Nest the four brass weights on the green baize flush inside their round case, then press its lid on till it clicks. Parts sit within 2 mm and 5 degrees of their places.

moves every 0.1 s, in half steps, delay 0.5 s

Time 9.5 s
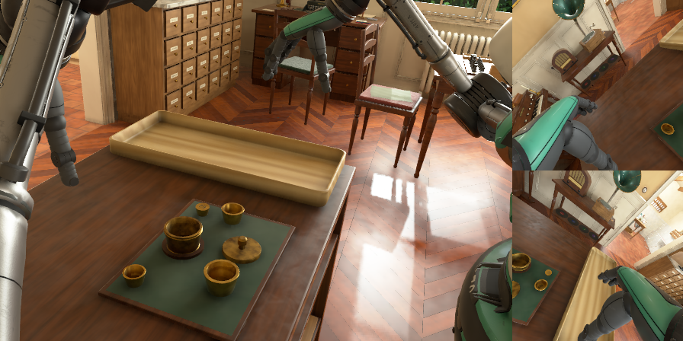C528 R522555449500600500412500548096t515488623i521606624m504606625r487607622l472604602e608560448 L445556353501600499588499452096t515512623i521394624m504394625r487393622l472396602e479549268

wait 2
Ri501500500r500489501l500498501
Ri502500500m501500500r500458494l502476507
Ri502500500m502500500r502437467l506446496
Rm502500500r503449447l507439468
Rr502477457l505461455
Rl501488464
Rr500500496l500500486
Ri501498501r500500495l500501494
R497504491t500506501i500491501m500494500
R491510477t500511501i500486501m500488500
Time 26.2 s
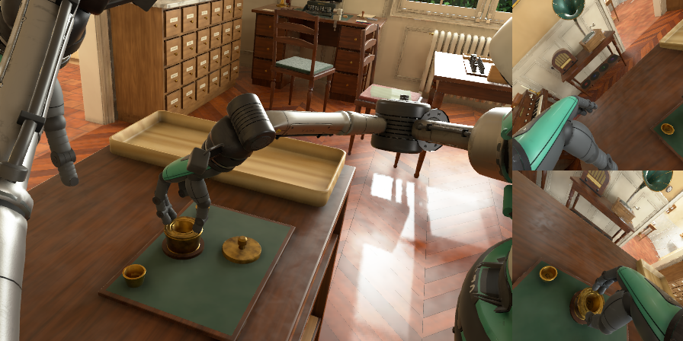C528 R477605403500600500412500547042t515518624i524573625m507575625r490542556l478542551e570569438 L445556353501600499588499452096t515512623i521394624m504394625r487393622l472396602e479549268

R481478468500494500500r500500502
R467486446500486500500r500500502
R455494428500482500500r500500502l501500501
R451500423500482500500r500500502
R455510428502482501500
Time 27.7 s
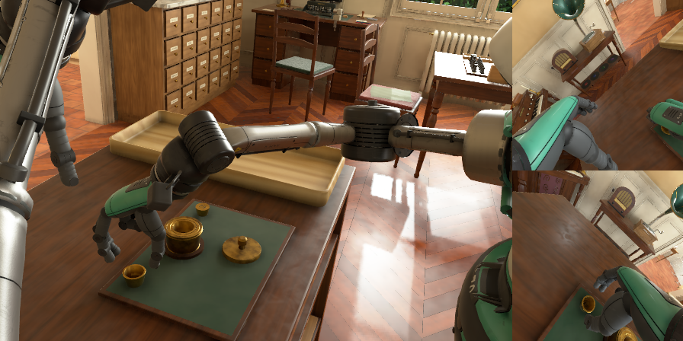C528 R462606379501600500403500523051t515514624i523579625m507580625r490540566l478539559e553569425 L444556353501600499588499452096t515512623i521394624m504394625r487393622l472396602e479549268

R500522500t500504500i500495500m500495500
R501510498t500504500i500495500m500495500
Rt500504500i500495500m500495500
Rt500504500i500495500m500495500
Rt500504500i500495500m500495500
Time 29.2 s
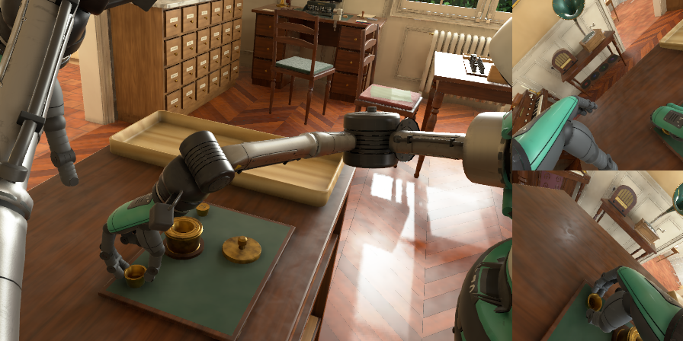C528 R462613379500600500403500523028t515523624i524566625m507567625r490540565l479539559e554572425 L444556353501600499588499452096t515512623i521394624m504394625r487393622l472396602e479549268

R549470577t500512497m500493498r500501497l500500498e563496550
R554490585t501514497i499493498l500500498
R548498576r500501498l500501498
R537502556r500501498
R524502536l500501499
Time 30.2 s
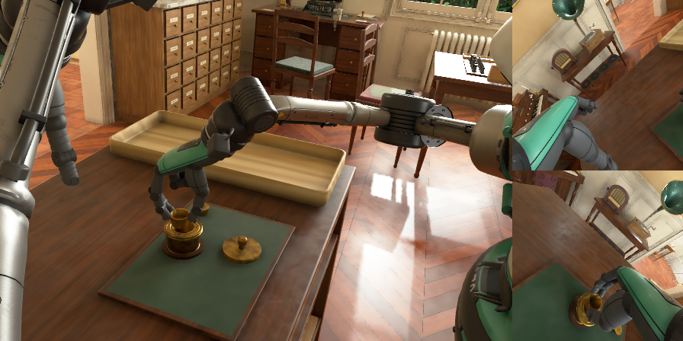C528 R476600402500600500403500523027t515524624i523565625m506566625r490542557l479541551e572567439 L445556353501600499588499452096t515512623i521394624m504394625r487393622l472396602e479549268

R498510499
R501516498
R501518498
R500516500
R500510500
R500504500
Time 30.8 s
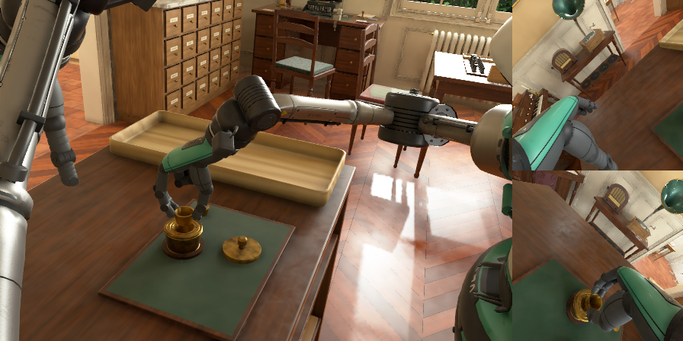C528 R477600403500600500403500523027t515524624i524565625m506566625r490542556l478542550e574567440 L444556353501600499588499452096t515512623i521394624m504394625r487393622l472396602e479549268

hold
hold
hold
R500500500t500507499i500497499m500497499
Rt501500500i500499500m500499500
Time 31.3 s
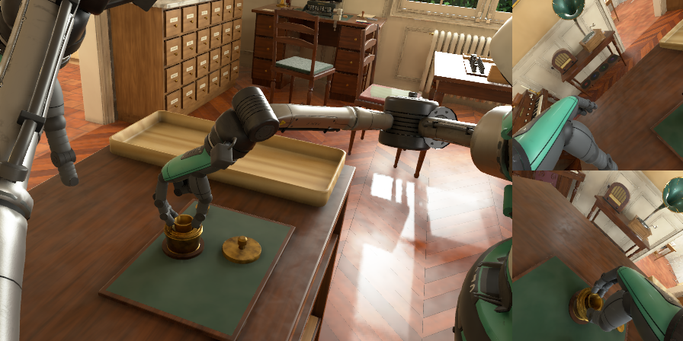C528 R477604403500600500403500523027t515524624i524565625m506566625r490542556l478542550e574569440 L444556353501600499588499452096t515512623i521394624m504394625r487393622l472396602e479549268

R501502498t500499500i500501500m500501500
R501500498t500499500i500502500m500502500
Rt500499500i500503500m500503500
Rt500498500i500503500m500503500
Rt500493500i500508500m500508500r500500503l500499503
Rt499495500r500499504
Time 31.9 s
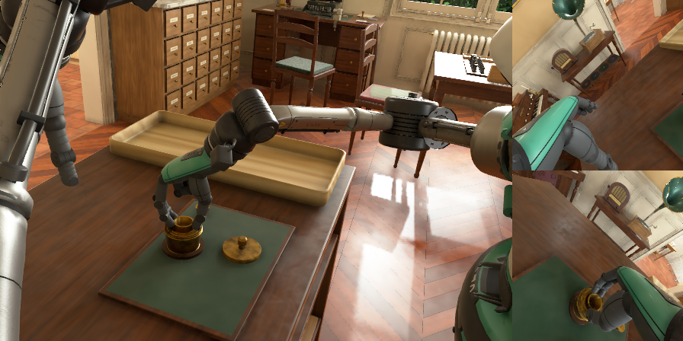C528 R477605403500600500403500523029t516523625i524566625m506567626r490542556l478542550e574569440 L444556353501600499588499452096t515512623i521394624m504394625r487393622l472396602e479549268

Rr500498507l501498506
Ri500502500l500499503
R502498501r500500504
R501486506r500500502l500500502
R503476514r500500502
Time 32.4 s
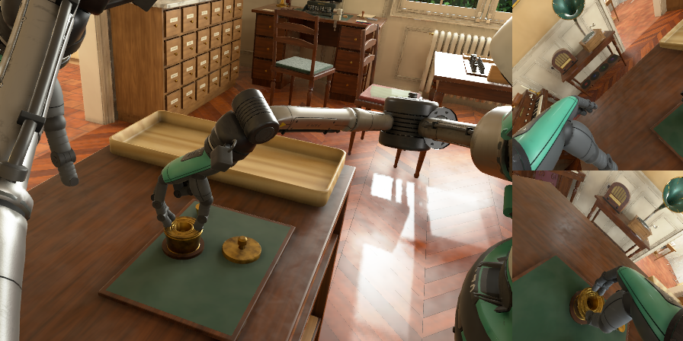C528 R477605403500600500403500523040t516518625i524573625m506573626r490542557l478541552e574569440 L444556353501600499588499452096t515512623i521394624m504394625r487393622l472396602e479549268

R507478536t500501500
R514488561r500500502l500500502
R518494580
R518500587
R515510581l501500501
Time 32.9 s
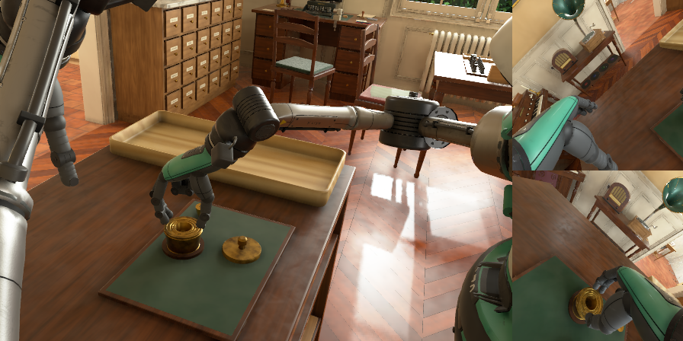C528 R477603404500600500403500523045t515517625i524576625m506577626r490541564l478540557e574568440 L444556353501600499588499452096t515512623i521394624m504394625r487393622l472396602e479549268

R514520568
R510524543
R504526522
R502516508
hold
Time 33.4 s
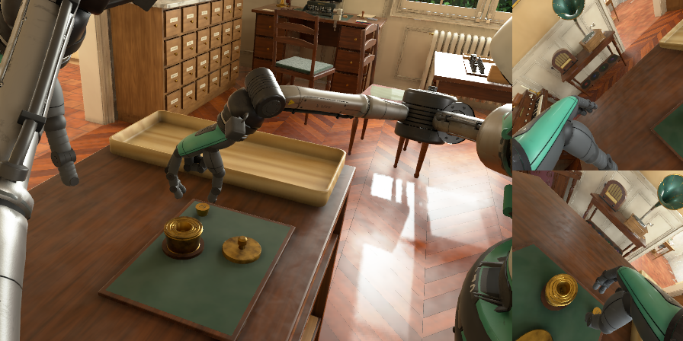C528 R480601419500600500403500523044t515517625i524576625m506577626r490541566l478540559e583566444 L445556353501600499588499452096t515512623i521394624m504394625r487393622l472396602e479549268

hold
hold
R501520498t500506500i500495500m500494500
R499538497
R501540498i500495500m500494500
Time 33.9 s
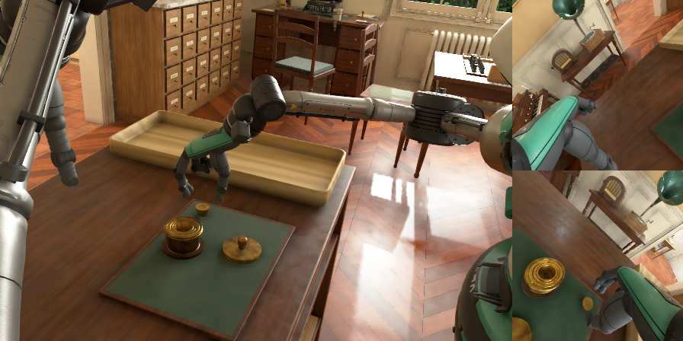C528 R482606430500600500403500522044t515517625i524576625m506577626r490541566l479539560e588567445 L444556353501600499588499452096t515512623i521394624m504394625r487393622l472396602e479549268

R500526500t500505500i500495500m500494500
Rt500505500i500495500m500494500
Rt500505500i500495500m500494500
R500498500t500505500i500495500m500494500
Rt500505500i500495500m500494500
Rt500500499i500495500m500499499
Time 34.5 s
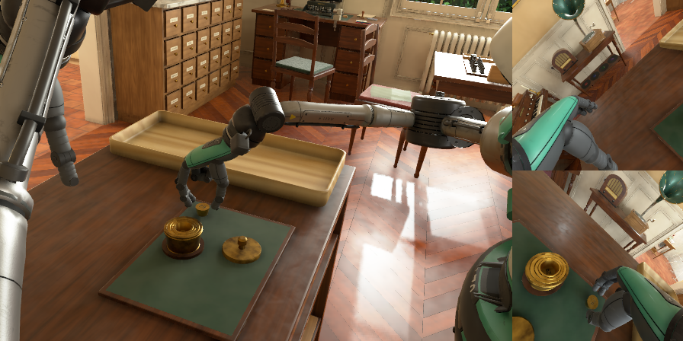C528 R482611429500600500403500522035t515522625i524572625m506571626r490541566l479539560e588569444 L445556353501600499588499452096t515512623i521394624m504394625r487393622l472396602e479549268

Rt500504499i500499500m500497499
Rt500510498i499498499m500495498r500500499l500500499
Rt501515496i499496498m500493497r500500497l500500497
R500496500t501515496i499494498m500492497
R500486500r500500497l501500497
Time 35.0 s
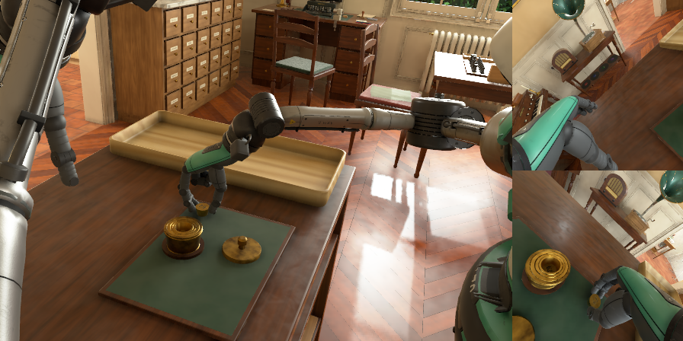C528 R482614429500600500403500523021t515527625i524564626m506563627r490541566l479539560e589569444 L445556353501600499588499452096t515512623i521394624m504394625r487393622l472396602e479549268

R499470497r500500497l501501498
R498448484l501500498
R495436468r499500497l500500498
R488448439
R484470414t501515496i499493498m500491496r500500497l500500498
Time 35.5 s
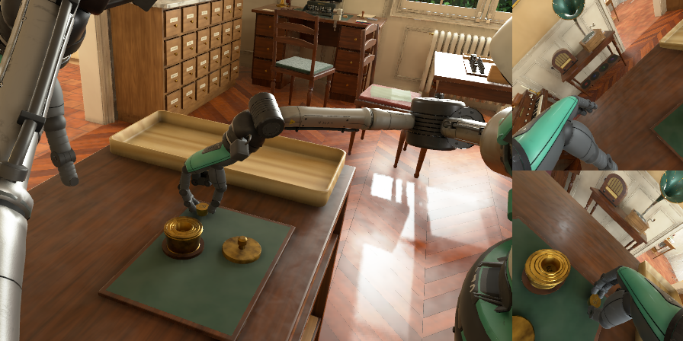C528 R482614429500600500403500523019t515529625i524563625m506563626r490541565l479540558e589569444 L445556353501600499588499452096t515512623i521394624m504394625r487393622l472396602e479549268

R482490406r500501497l500501498
R483498416
R488500436l500501498
R492500458r500501499
R497500479
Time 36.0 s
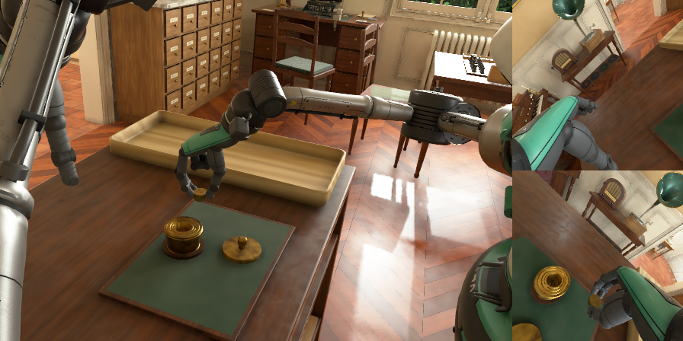C528 R481602423500600500403500523019t515529624i524563625m506563626r490540560l479540554e585566444 L445556353501600499588499452096t515512623i521394624m504394625r487393622l472396602e479549268

hold
Rr499501499l500501500
hold
hold
R501502498
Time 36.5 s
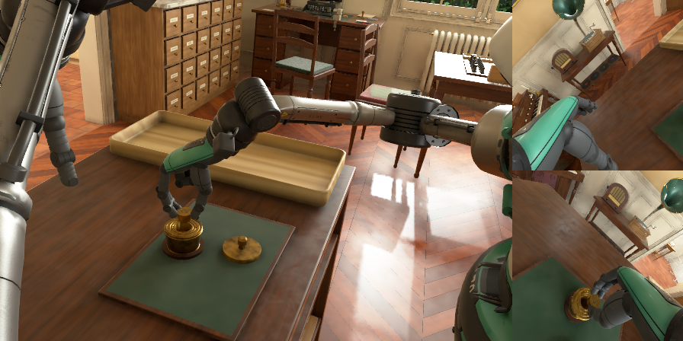C528 R477601404500600500403500523019t515529625i524563625m507563626r490541557l478541551e574567440 L444556353501600499588499452096t515512623i521394624m504394625r487393622l472396602e479549268

R501508498
R503512499
R502514501
R500510500
R500506500
R501502498
hold
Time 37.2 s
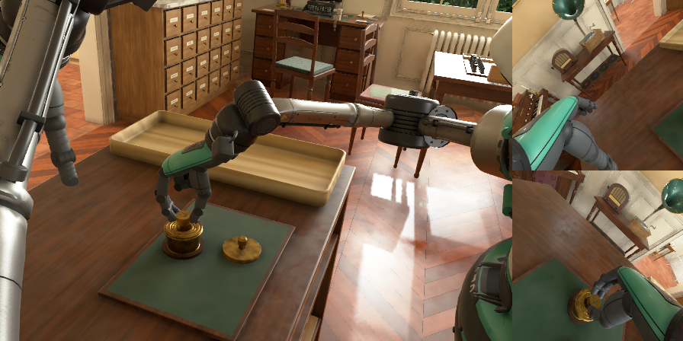C528 R477602403500600500403500523019t515529625i524563625m507563626r489542556l478542551e574568440 L444556353501600499588499452096t515512623i521394624m504394625r487393622l472396602e479549268

hold
hold
R500500500t501508498i499497499m500495498
R500502500t501500500i500499500m500499500
Rt500499500i500501500m500501500
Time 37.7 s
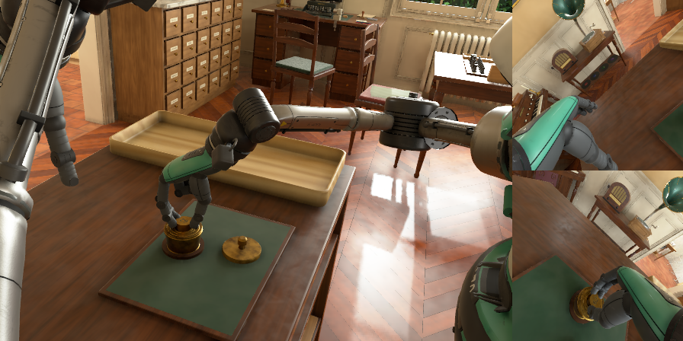C528 R477605403500600500403500523019t515529625i524563625m507563626r489542556l478542551e574569440 L444556353501600499588499452096t515512623i521394624m504394625r487393622l472396602e479549268

Rt499499500i500502500m500502500
Rt499498500i500503500m500503500
Rt500498500i500503500m500503500
Rt500494500i500506500m500508500r500499502l501498502
Rt500494499m500508499r500498506l500499503
Rt499496499l501498506
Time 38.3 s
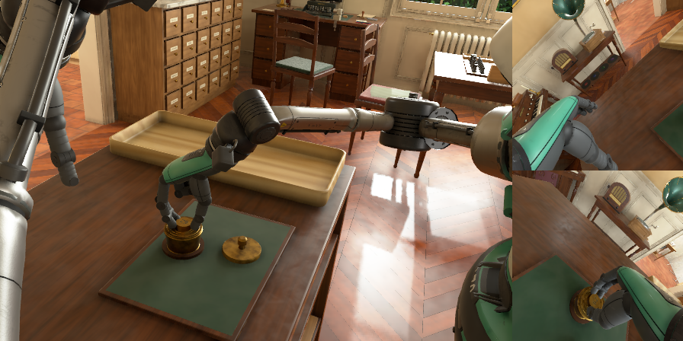C528 R477605403500600500403500523021t516527625i524563625m507563626r489542556l478542551e574569440 L444556353501600499588499452096t515512623i521394624m504394625r487393622l472396602e479549268

Ri499501500m500501500l500499504
R502498501t500501500m500498500r500500502
R504488501r500500502l500500502
R510476500
R532476500t500501500r500500502
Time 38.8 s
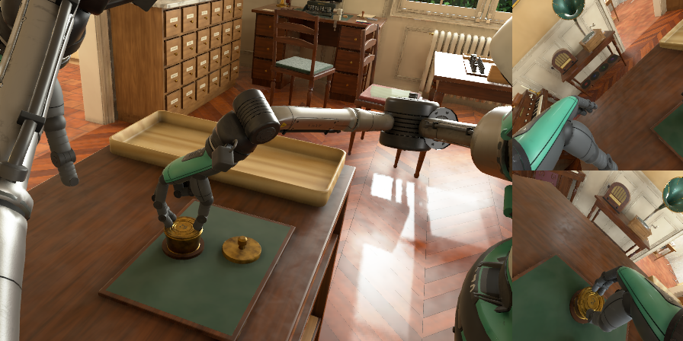C528 R477605403500600500403500523035t515522624i524570625m507572625r490541560l478541553e574569440 L444556353501600499588499452096t515512623i521394624m504394625r487393622l472396602e479549268

R556484499r500500502l501500501
R574494497
R580498499
R578506500498500499500l500499501
R566512499
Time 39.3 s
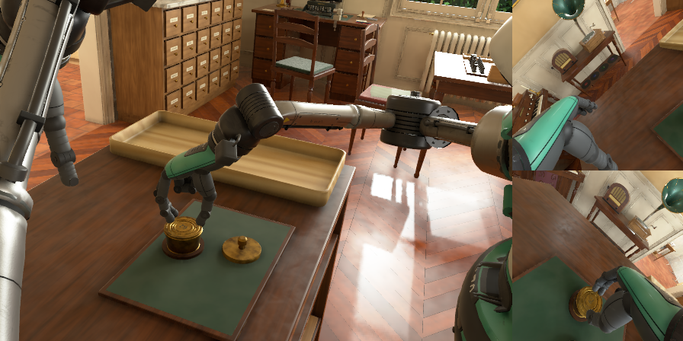C528 R479602403500600500403500523034t515522624i523571625m507571625r490540564l478540558e575568440 L444556353501600499588499452096t515512623i521394624m504394625r487393622l472396602e479549268

R544518499
R524520500
R510514500
hold
hold
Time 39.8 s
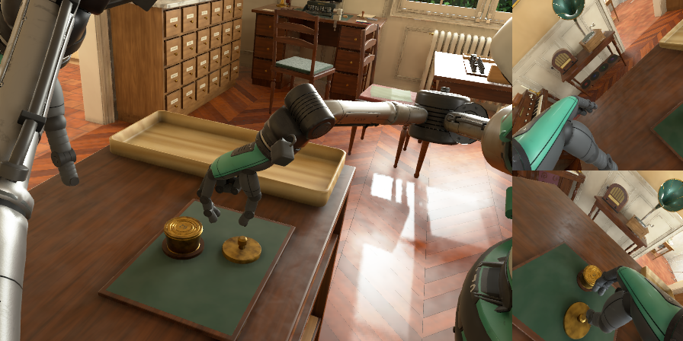C528 R496601403499600500403499523034t515522624i523571625m507571625r490540566l479539559e590566445 L445556353501600499588499452096t515512623i521394624m504394625r487393622l472396602e479549268

hold
R500522500t500504500i500495500m500495500
R500542500
R500542500i500495500m500495500
R500528500t500503500i500495500m500495500
R500514500t500503500i500495500m500495500
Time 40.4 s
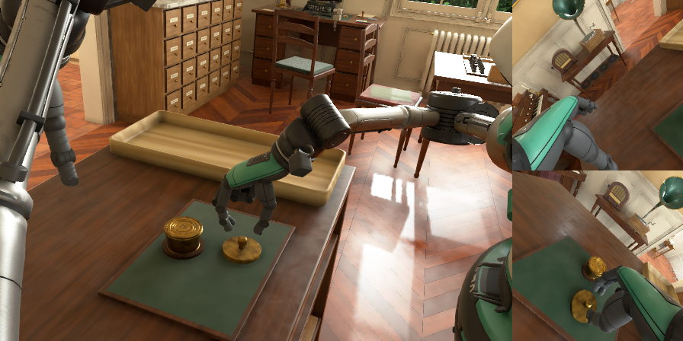C528 R502605403500600500403500523034t515522624i523571625m507571625r490540566l478539560e596567446 L444556353501600499588499452096t515512623i521394624m504394625r487393622l472396602e479549268

Rt500503500i500495500m500495500
Rt500503500i500495500m500495500
Rt500503500i500495500m500495500
Rt500504500i500495500m500495500
Rt500504500i500494500m500495500
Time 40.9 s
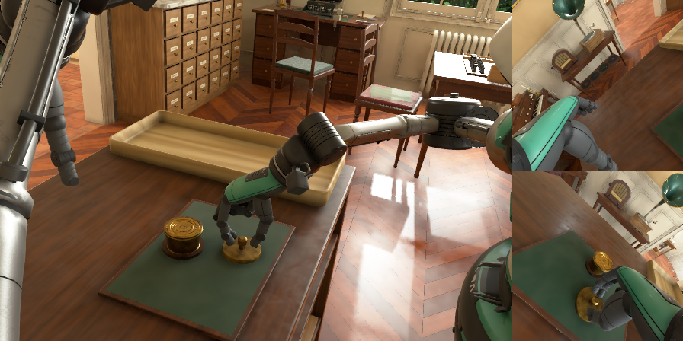C528 R502612403500600500403500523024t515526624i523565625m507565625r490540566l478539560e597569446 L444556353501600499588499452096t515512623i521394624m504394625r487393622l472396602e479549268

Rt499499500i500494500m500499500
Rt500504499i500498499m499498499
Rt501512497i499496498m499494497r500500498l501501498
Rt502516495i498496497m499493496r500500497
R501496498i498495498l501501497
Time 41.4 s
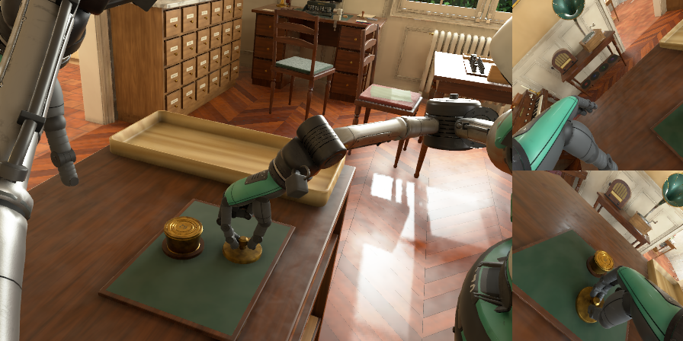C528 R502613403500600500403500523013t515530624i524558626m507558625r490540566l478539560e597569446 L445556353501600499588499452096t515512623i521394624m504394625r487393622l472396602e479549268

R501484498t501514496i498493498m500492497r500500497
R500466500t500513496i499492497r500500497l501500498
R493444500l500500498
R483428500t500514496m499492496r500500497l500500498
R451432501t500516495i498492497m499491496l500500498
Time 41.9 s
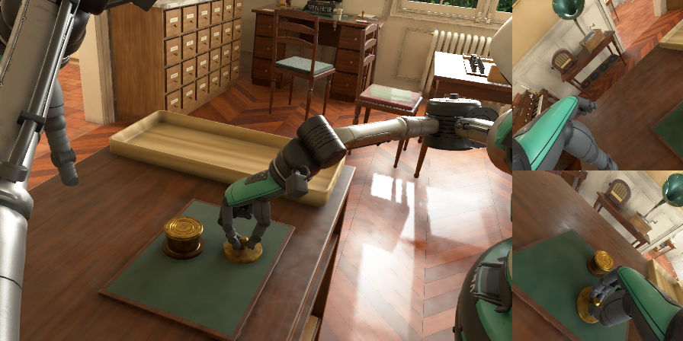C528 R502613403500600500403500523008t515532624i524554626m506556625r490540565l479539559e597569446 L445556353501600499588499452096t515512623i521394624m504394625r487393622l472396602e479549268

R420452501t500518494i498491497m499490495r500501497l500501498
R405476501t501519493l500501498
R412494501r500501498l500501498
R434500501m499489494r500501498
R456500501
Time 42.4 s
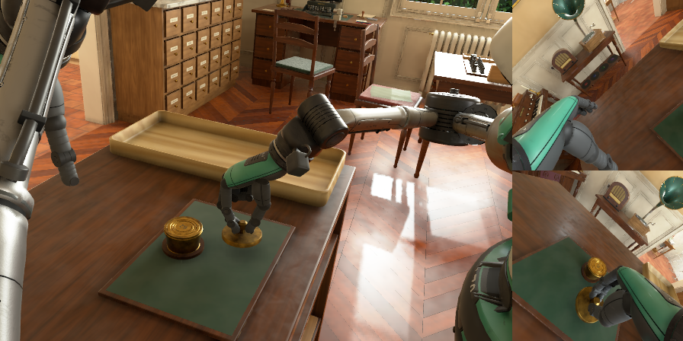C528 R501605403500600500403500523007t516533624i524554625m507556626r490540561l479540555e594566446 L445556353501600499588499452096t515512623i521394624m504394625r487393622l472396602e479549268

R477500501
R493500500i497491496r500502499l500501499
hold
hold
R501512498506500509500
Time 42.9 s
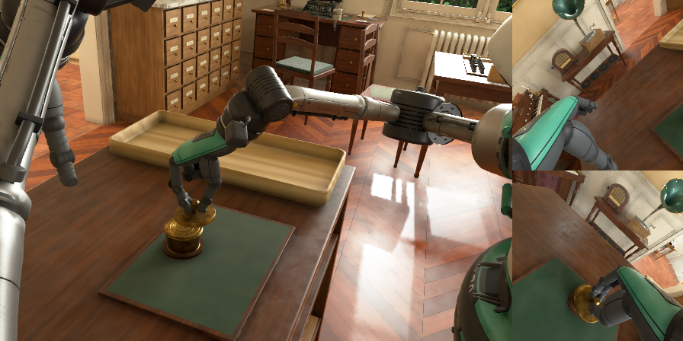C528 R480597403501600499403501523006t516534624i525553625m506556626r490541557l478541552e575566441 L444556353501600499588499452096t515512623i521394624m504394625r487393622l472396602e479549268

R502522497510500517500
R503524495508500513500
R504518498
R501516498
R500516500t500518494
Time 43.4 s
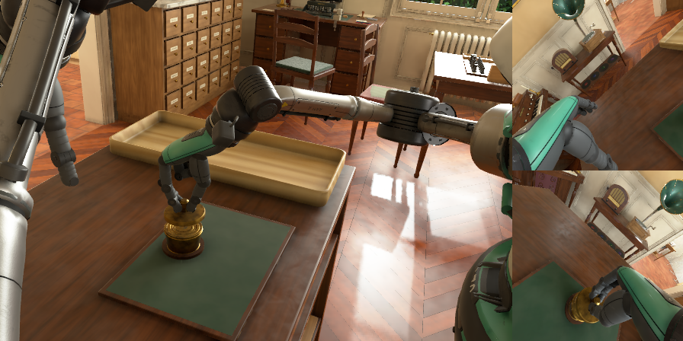C528 R477597403500600500403500523005t516534624i524553625m505556625r490543555l478542551e573566440 L445556353501600499588499452096t515512623i521394624m504394625r487393622l472396602e479549268

R500518500
R500518500
R503522499
R503530499
R500530500
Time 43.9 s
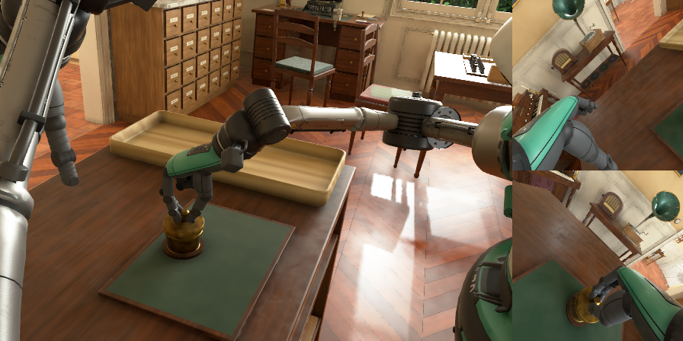C528 R477602403492600505403491523006t516534624i524553625m505556625r490543555l478542550e576569441 L445556353501600499588499452096t515512623i521394624m504394625r487393622l472396602e479549268

R500528500
R500518500
R500508500
R500498500
R500490500t502518494m501489496
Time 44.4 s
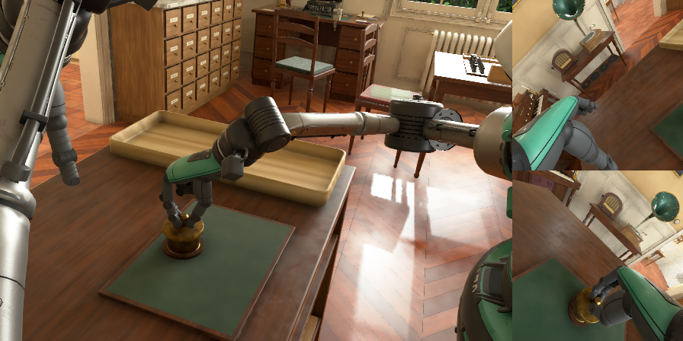C528 R477604403491599505403490522005t515535624i524553625m505556625r490543555l478542550e577570440 L445556352500600499588499452096t515512623i521394624m504394625r487393622l472396602e479549268

R500490500
hold
R501492498
hold
hold
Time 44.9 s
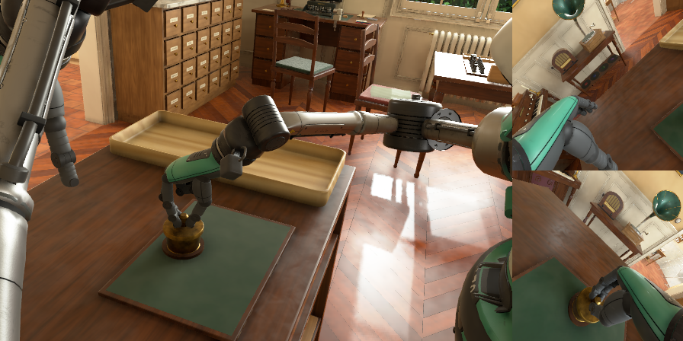C528 R477604403492600505403492523005t515535624i524553625m505556625r490543555l478542550e576570440 L444556353501600499588499453096t515512623i521394624m504394625r487393622l472396602e479549268

R501496498t501514495i498494497m499491495
R501498498t500505498i499498499m500497498
Rt500499500i500501500m500501500
Rt500499500i500501500m500501500
R500500500t500498500i500502500m500502500
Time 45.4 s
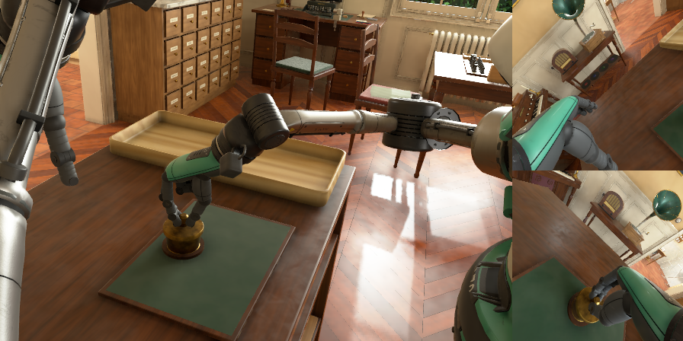C528 R477603403493600505403492523006t516534624i524553625m507557627r490543555l478542550e576569440 L444556353501600499588499452096t515512623i521394624m504394625r487393622l472396602e479549268

Rt500498500i500502500m500502500
Rt500495500i500507500m500507499r500499501l500499501
Rt500490500i500513500m500512499r500499502l501497503
Rt499486500i500517500m500515499r500498506l500499504
Rt499485500i499517500m500514499r500499504l501498504
Rt500491500m500509500r500498506l501499505
R501496498t500497500r500499505
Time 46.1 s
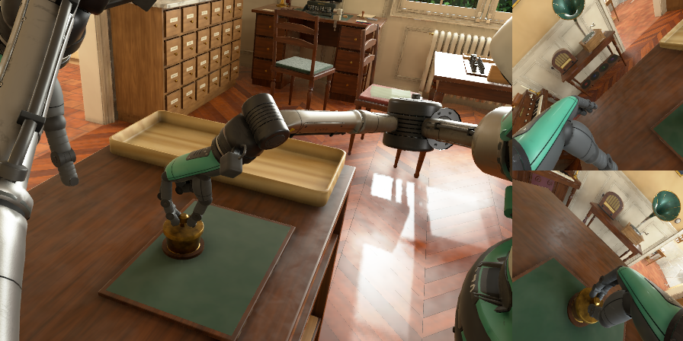C528 R477603403492600505403491523012t516531624i524556625m506560627r490543555l478542550e576569440 L445556353501600499588499452096t515512623i521394624m504394625r487393622l472396602e479549268

R501480498498500499500r500499505l500500503
R503458499r500500502l500500502
R511434495498500496500r500500501
R523416487498500496500
R547414474496500495500
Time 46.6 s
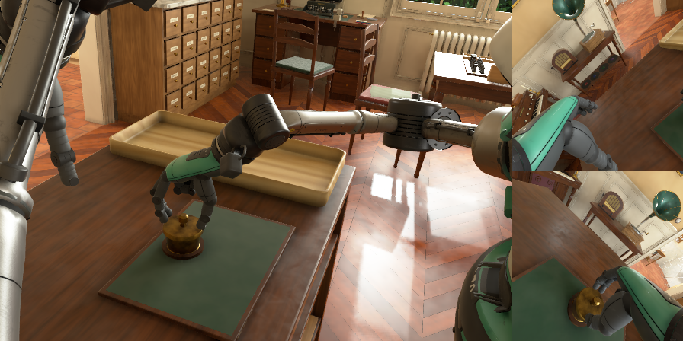C528 R477603403492600505403492523049t515514624i524578625m506578625r490541561l478539556e576569440 L444556353501600499588499452096t515512623i521394624m504394625r487393622l472396602e479549268

R567424466497500493500
R571434464
R563444468499500494500
R546460475497500493500
R530474484497500493500
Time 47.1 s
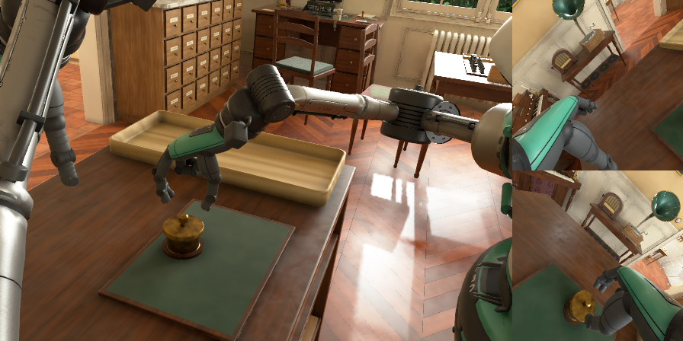C528 R479591401494600503403494523050t515515624i523579625m506579626r490540566l479539559e575564441 L444556353501600499588499452096t515512623i521394624m504394625r487393622l472396602e479549268

R514486493
hold
R501500498498500499500
hold
R500500500
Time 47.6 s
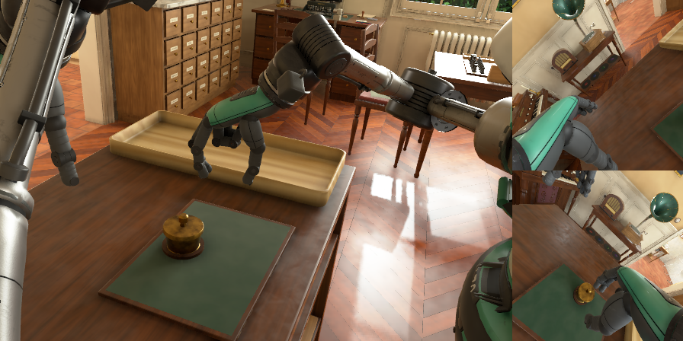C528 R495575393498600501403498523050t515515624i523579625m506579626r490540566l479539559e577558443 L445556353501600499588499452096t515512623i521394624m504394625r487393622l472396602e479549268

hold
hold
hold
hold
hold
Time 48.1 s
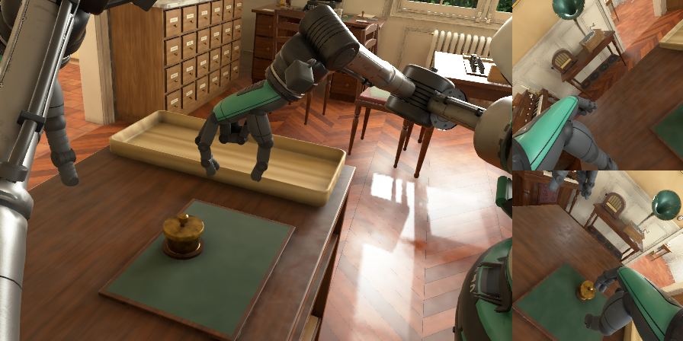C528 R497573392500600500403500523050t515515624i523579625m506579626r490540566l479539559e577557443 L445556353501600499588499452096t515512623i521394624m504394625r487393622l472396602e479549268

hold
hold
hold
hold
hold
